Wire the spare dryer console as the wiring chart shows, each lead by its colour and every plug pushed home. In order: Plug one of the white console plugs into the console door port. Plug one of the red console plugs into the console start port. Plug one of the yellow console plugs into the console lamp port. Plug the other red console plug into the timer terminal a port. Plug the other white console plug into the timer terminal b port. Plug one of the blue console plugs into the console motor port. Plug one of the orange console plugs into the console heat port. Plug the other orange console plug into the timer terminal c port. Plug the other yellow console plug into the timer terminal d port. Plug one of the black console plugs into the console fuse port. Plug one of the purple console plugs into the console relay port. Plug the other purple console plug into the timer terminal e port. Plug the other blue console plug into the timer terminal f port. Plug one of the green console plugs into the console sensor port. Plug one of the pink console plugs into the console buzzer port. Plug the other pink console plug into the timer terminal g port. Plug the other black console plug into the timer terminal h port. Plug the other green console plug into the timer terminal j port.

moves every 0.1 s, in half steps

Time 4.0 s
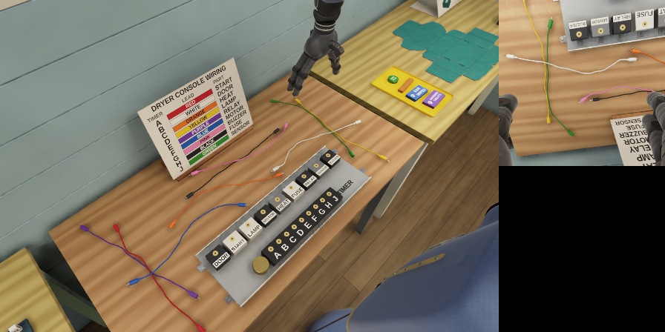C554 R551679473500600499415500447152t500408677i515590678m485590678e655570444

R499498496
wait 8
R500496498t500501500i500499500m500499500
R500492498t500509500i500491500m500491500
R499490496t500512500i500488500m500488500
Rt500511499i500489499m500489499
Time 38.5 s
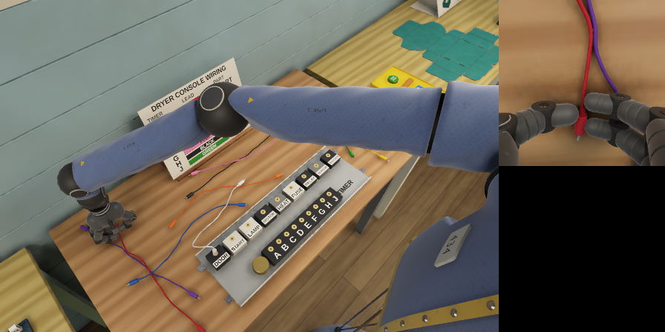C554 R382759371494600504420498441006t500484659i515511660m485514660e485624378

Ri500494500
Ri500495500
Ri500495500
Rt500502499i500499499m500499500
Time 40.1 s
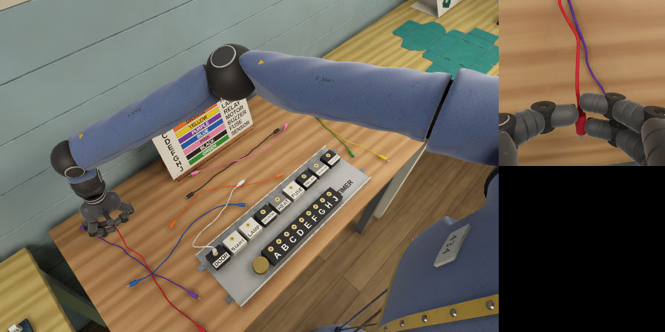C554 R386737366492600498417492445003t500485658i515506660m485514660e490611393

R525362472467516501500t500504499i500497499m500496499e545448581
R523358473464518501500t500504498e547460578
R521358473459520498500t500505498i500496498m500495498e554472573
R522356477454522497500t500506497i500495497m500494497e553480569
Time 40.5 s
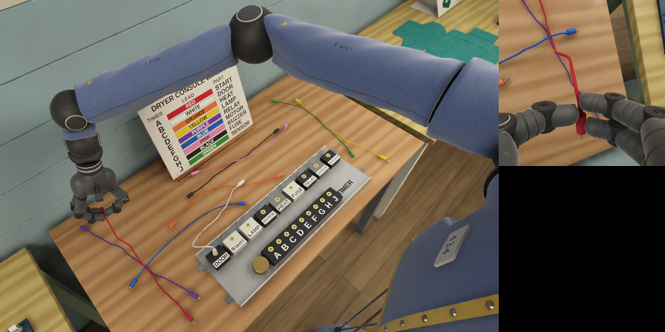C554 R391708360489596473411479461002t500485658i515506660m485514660e501601412

R520356480450522496500
R521352481448522496500
R523360483447520492500
R522356487447520490500e546510544
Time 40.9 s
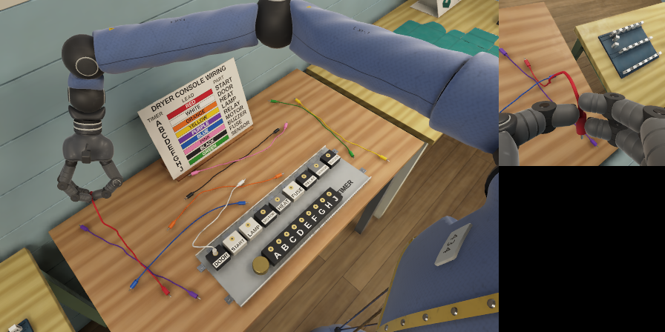C554 R395677357485581444405472485002t500485658i515506660m485514660e514600426

R524360497447518488500e545512540
R528372515449516488500e548522537
R530410545452514487500e548530533
R531454571454512487500e545536530
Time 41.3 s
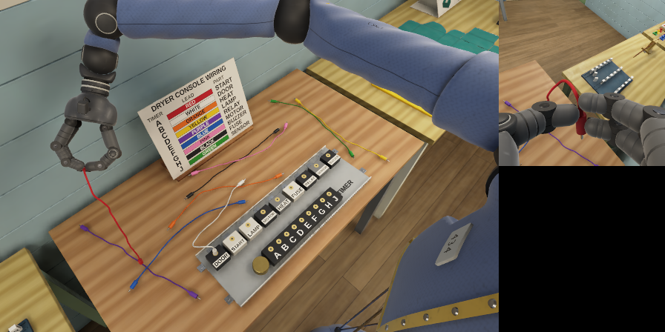C554 R401654362483560422403478505002t500485658i515505660m485514660e526604435

R540512586452510487500
R552554585452510485500
R572578561452508483500
R588584529454506485500
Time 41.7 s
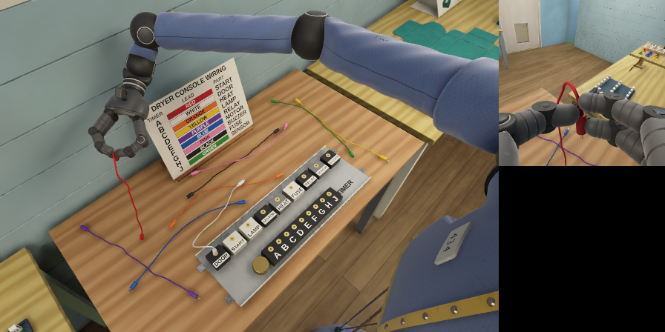C554 R413664378482533408402493517002t500485658i515505660m485514660e539620441

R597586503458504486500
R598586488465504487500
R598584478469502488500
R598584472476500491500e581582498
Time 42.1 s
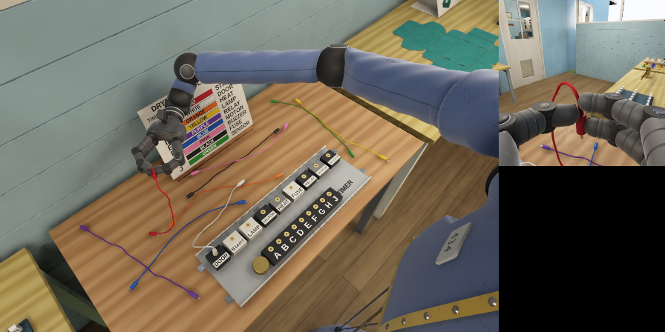C554 R433682375481512403402506520002t500485658i515505660m485514660e559644443

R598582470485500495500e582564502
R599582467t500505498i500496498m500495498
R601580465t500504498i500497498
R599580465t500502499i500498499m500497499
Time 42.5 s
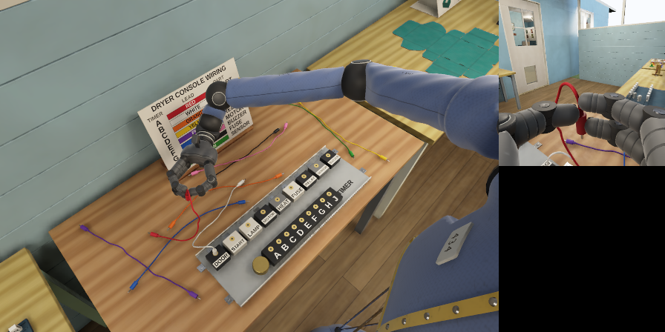C554 R455699369481508402402508520002t500485659i515505660m485514661e579657443

R597582466m500496498
R593584467t500503499
R588592470e555518497
R578598474
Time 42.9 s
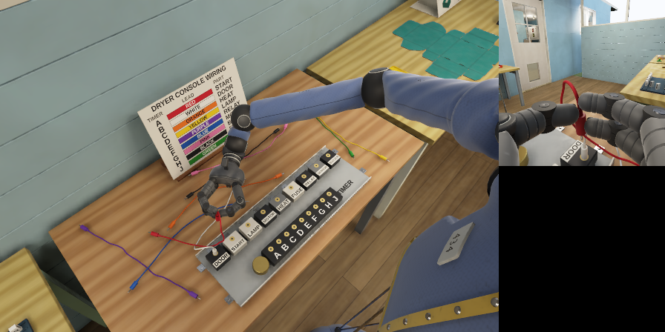C554 R474719363481508402402508519002t500485659i515505660m485514660e595664442

R557600480
R534594485
R514574491
R505550495
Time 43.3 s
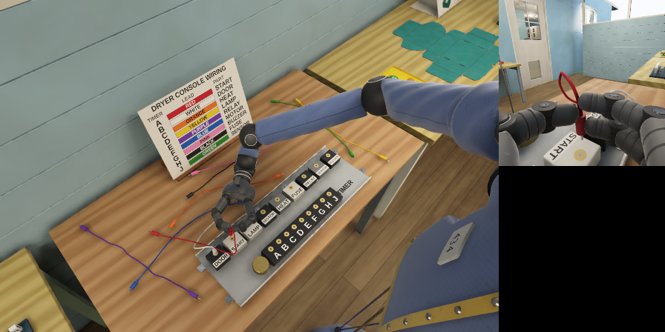C554 R480737361481507402402509519002t500485659i515505660m485514660e596669439

R502524498t500504498i500497499
Rt500503498i500498499
hold
hold
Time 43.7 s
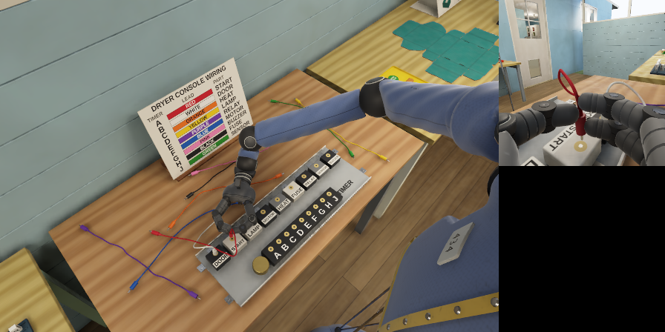C554 R481739361481508402402508519002t500485659i515505660m485514660e595670438

hold
hold
hold
R502500500504500497500
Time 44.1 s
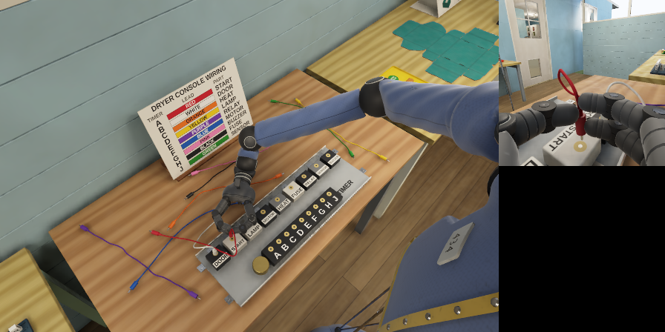C554 R480739361481508402402509519002t500485659i515505660m485514660e595670438

R502502502505498493500
hold
R502500498
R501504496
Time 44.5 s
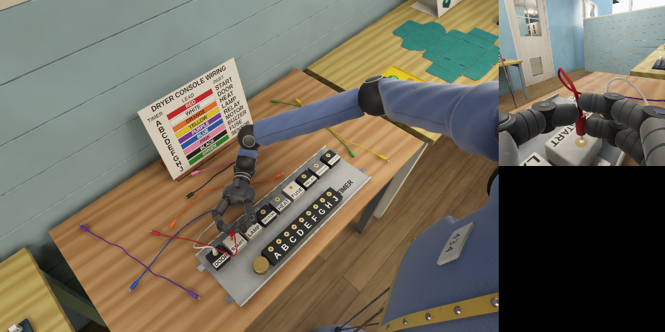C554 R481740361483510402402511519002t500485659i515505660m485514660e594669439

R501504496
R501504494
R501506494
R501506496
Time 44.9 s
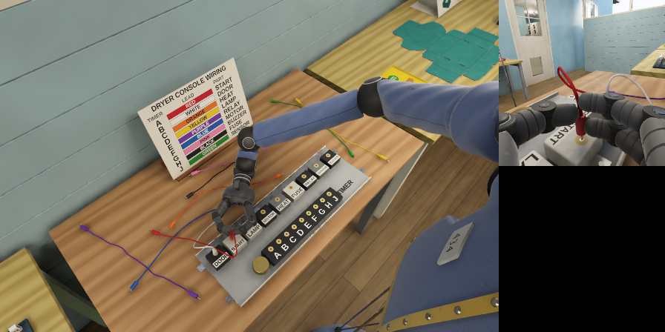C554 R481742361483510402402511518002t500485659i515505660m485514660e593670438

R502504498
R500504498
R500506498
Rt500504498i500498499
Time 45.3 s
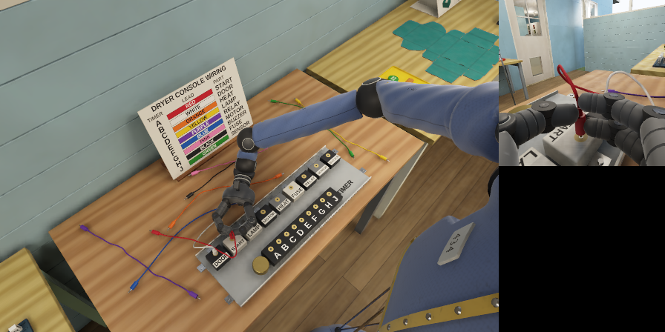C554 R481743361483510402402511518002t500485659i515505660m485513660e592670438

R502502498i500497499
Rt500505497i500497498m500496498
Ri500496498m500495498
Rt500507496i500495497m500494497
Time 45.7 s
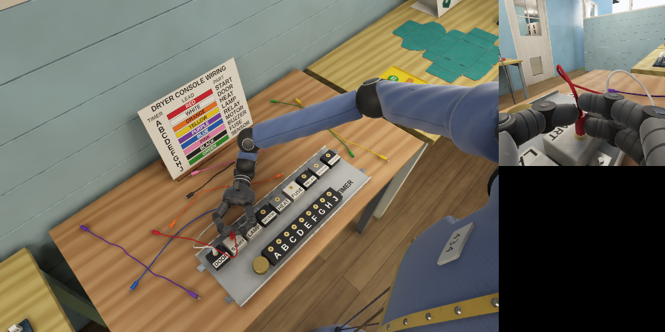C554 R481743361483510402402511518001t500485659i515505660m485513660e592670438

R502502498t500511493i500492495m500490495
R502506498t500514492i500490494m500489494
R502510498m500488494
R502512498
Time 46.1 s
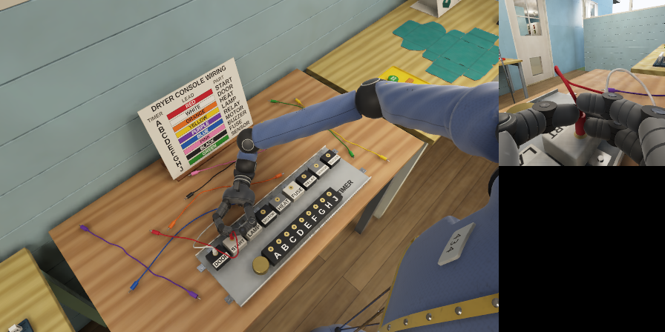C554 R481744361483510402402511518000t500486659i515503659m485513660e592670438

R502514498
R502516498
Rt500514491
Ri500491494
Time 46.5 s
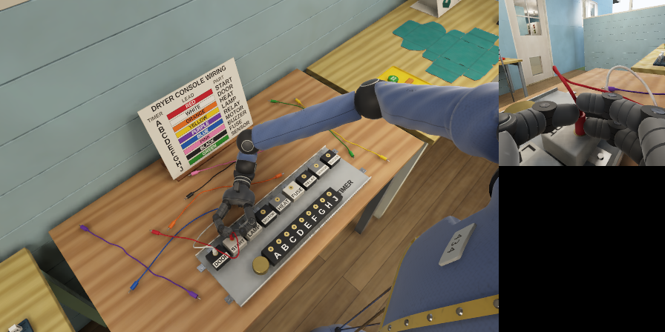C554 R480745361483510402402511518000t500485659i515503659m485513660e591670437

hold
hold
R502512500
R502514500
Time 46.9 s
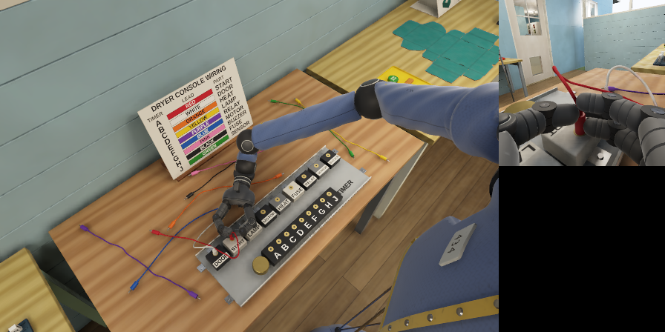C554 R480745361483510402402511518000t500485659i515503659m485513660e591670437

hold
hold
R502510500t500512493i500494496m500490495
R502506500t500501497i500507499m500501497
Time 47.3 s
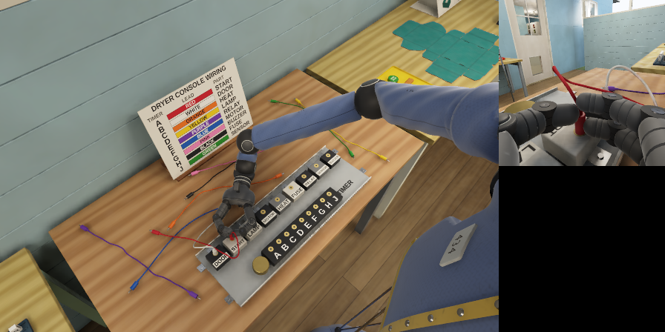C554 R480745361483510402402511519000t500485659i515504659m485513661e591670437

R502502500t500488500i500519500m500513499
R502498498t500483500i500525501
R501494496500500500500t500483500i500521501m500515501
Rt500492500
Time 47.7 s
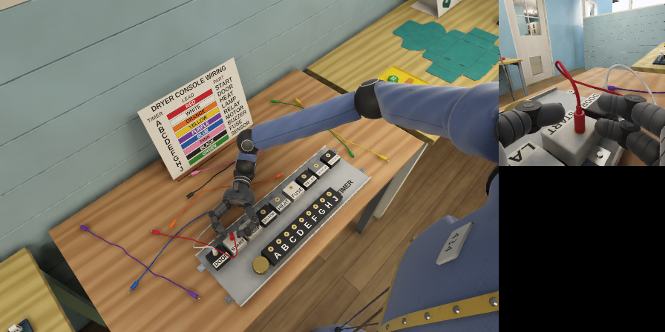C554 R480745361483511402402512519037t500468659i515528660m485527660e591671437

hold
hold
R508486517
R512472536
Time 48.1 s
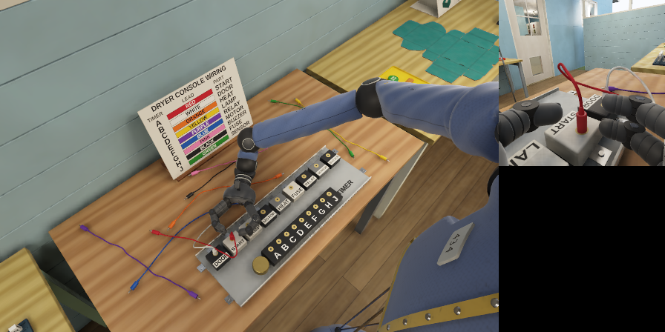C554 R481743363482511402402512519041t500467659i515531660m485530660e592670438

R514444540503500505500
R514418528507498515500e536450536
R520392516516494527500
R529384512523492540500
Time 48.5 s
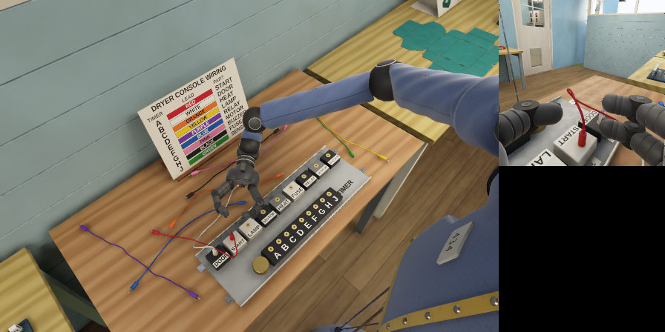C554 R485725369483516403401496517041t500467659i515531660m485531660e601660445

R560404522528488549500
R592436540530484555500
R613470552532480559500
R619492555533476563500
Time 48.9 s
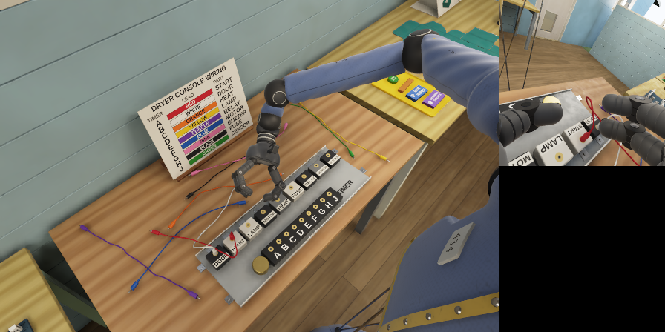C554 R504715379484532407411454500041t500468659i515531660m485531660e620641454

R618502556536472564500
R613504554538468564500
R609506553537464562500
R605506552536460558500
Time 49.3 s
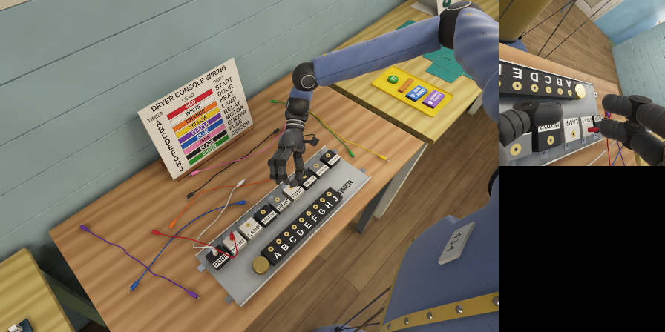C554 R528716391486549414445424466041t500468659i515531660m485531660e639623457

R601506553536458556500
R596504552536456556500
R594504552536452554500
R592504553535448550500
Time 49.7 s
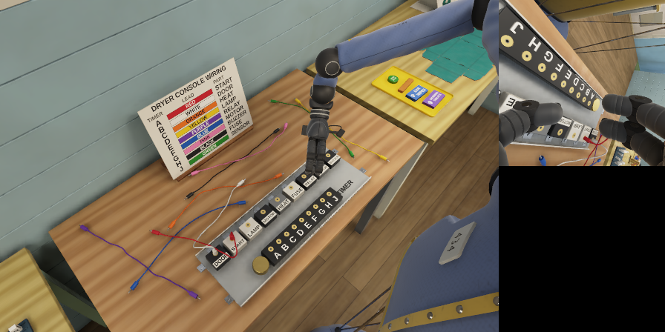C554 R549718403489565425495424435041t500468659i515531660m485531660e654610456

R590504553534446548500
R587504554534444546500
R587502554534442544500
R585500554533438540500
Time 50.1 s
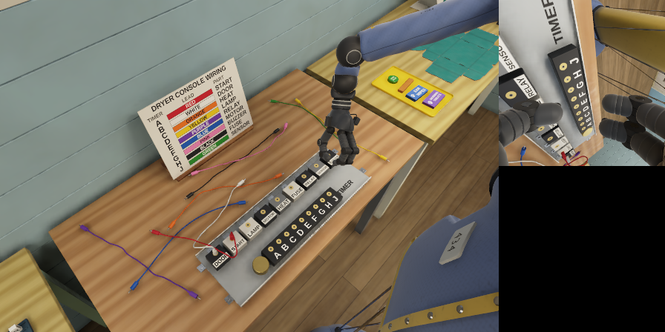C554 R568719416492578438547448429041t500468659i515531660m485531660e667598452

R585498554530436539500
R585498554530434535500
R587498554531434532500
R585496554530432529500e554456473
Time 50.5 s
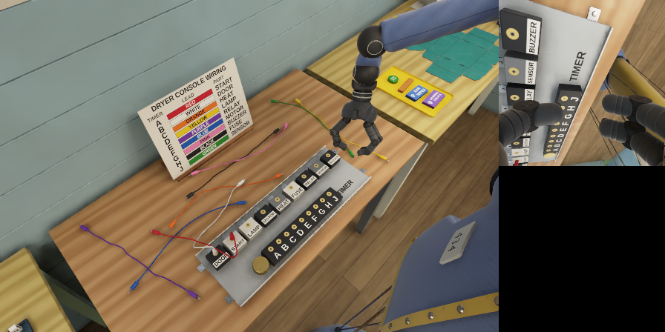C554 R586720428496589454586479454041t500468659i515531660m485531660e678587446

R587494554528430525500
R588494553527428523500
R595496554526428519500
R595498556528426517500
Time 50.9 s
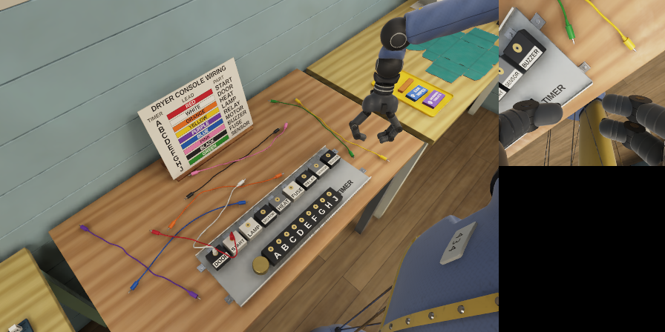C554 R605719441501596471600500502041t500468659i515531660m485531660e689577439

R595514554525428513500e534458468
R587534547522430510500e526472476
R564570534522436506500
R539600519519442502500
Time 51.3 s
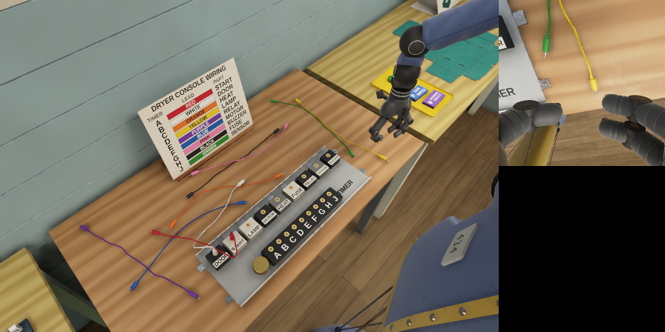C554 R622730451504599488586502550041t500468659i515531660m485531660e694570435

R516610507516450501500
R504604501514460499500
R504582499508476500500
R504558497
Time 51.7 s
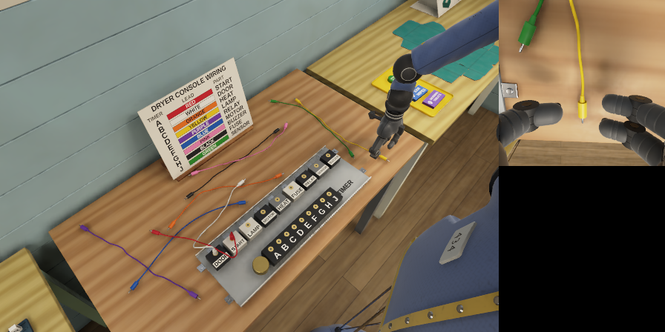C554 R624751452507600495572498570041t500468659i515531660m485531660e687579441

R502528498
R501508494502500502500
hold
hold
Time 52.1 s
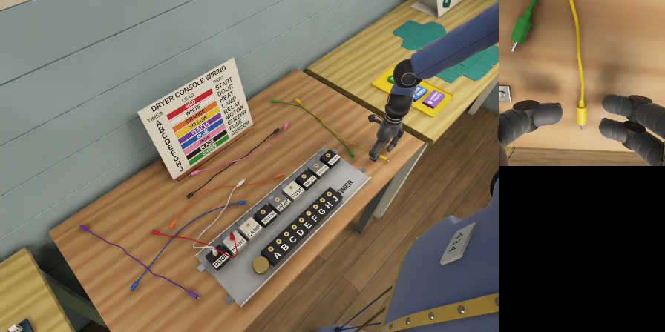C554 R624753452506600497571498570041t500468659i515531660m485531660e685581442

hold
hold
R498498498
hold
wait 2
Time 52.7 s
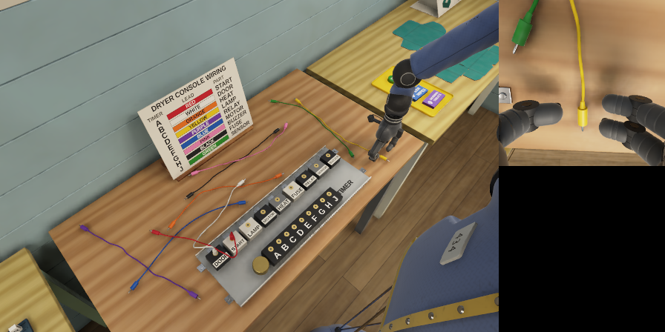C554 R624753452506600497571498570041t500468659i515531660m485531660e685581442

R502500498500498500500t500508500i500495500m500495500
R504504497500494498500
R505508495500492498500m500495500
R505510495500492500500i500495500m500495500
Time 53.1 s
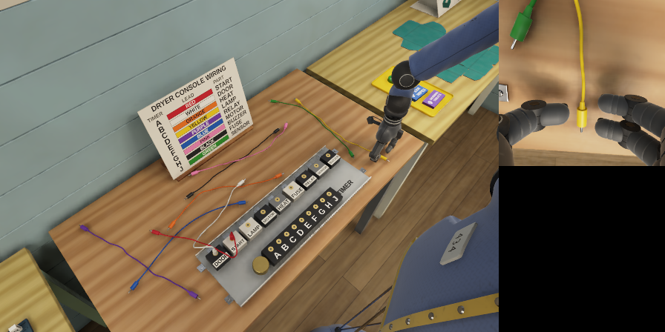C554 R624755452507600496568498573028t500475659i515526660m485525660e684582443

R505512497500494500500m500495500
R504512497500496500500t500501499i500496500m500495500
R502512498t500503499i500496500m500495500
R502508498t500503500i500496500m500495500
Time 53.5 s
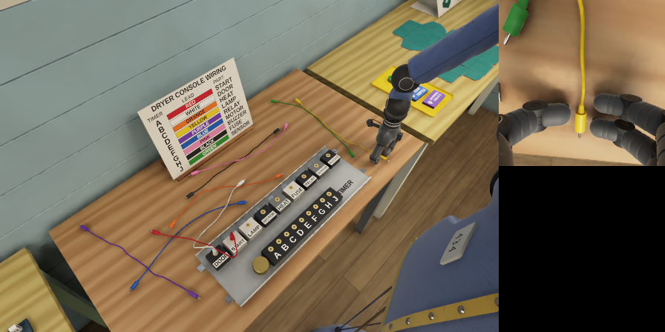C554 R625758452507600496567498575020t500477658i515521660m485519660e683584444

Rt500503500i500496500m500495500
Rt500503500i500496500m500495500
R499498496t500504500i500496500m500495500
Rt500504500i500496500m500495500
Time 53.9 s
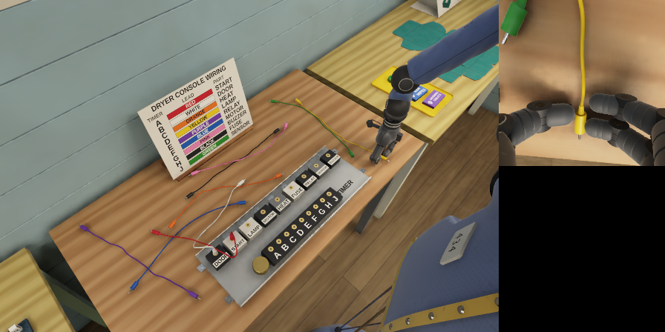C554 R625759452507600496567498575011t500481659i515516660m485514660e683584444

Rt500504500i500496500m500495500
Rt500504500i500496500m500501500
Rt500499500i500496500
R502498498i500496501
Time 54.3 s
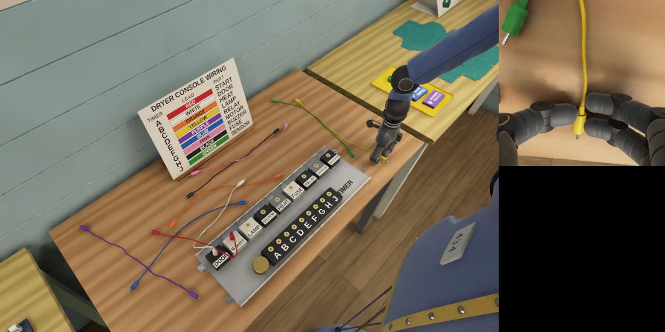C554 R625759452507600496567498575007t500483659i515512660m485513660e683584444

Ri500496501
Ri500495500
Ri500495500
Ri500494500
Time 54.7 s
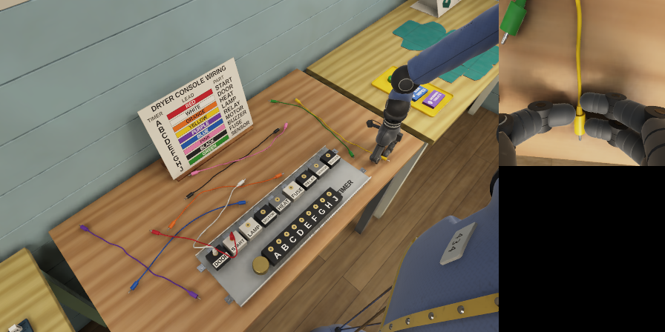C554 R625759452507600496567498575006t500481659i515507661m485514660e683584444

Rt500502499i500499499m500499500
Rt500505498i500499498m500497499
hold
hold
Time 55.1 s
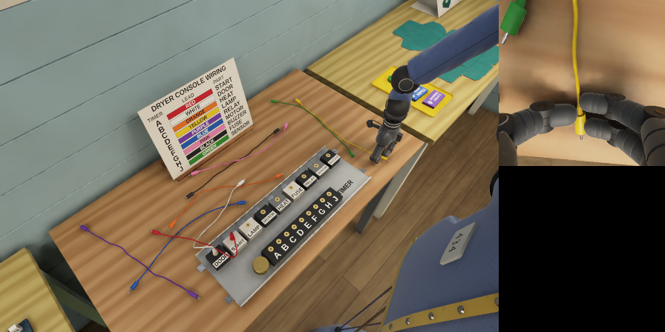C554 R625759452507600496567498575004t500484658i515506660m485514660e683584444

hold
hold
Ri500498499
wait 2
Rt500503499
hold
R502496498
Rt500503499i500497499m500496499
hold
